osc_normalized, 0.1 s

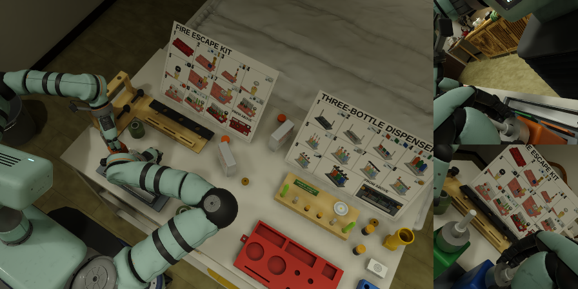R 430 -74 156, -1 1 -100, 100 -3 -1, 25, tips 12 21 104, 20 58 105, 5 59 105. L 430 75 158, 1 0 -100, 50 86 0, 24, tips 13 -21 104, 20 -58 105, 6 -57 105. Base. Camera 159 -490 1192, 38 24 -89, 54 -84 0

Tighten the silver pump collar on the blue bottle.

[0.004, 0.000, -0.001, 0.003, 0.002, -0.151, 0.75, 0.000, 0.000, 0.000, 0.000, 0.000, 0.000, 0.000, 0.000, 0.000, 0.000, 0.000, 0.000, 0.005, 0.000, -0.158, 0.76, 0.000, 0.000, 0.000, 0.000, 0.000, 0.000, 0.000, 0.000, 0.000, 0.000, 0.000, 0.000]
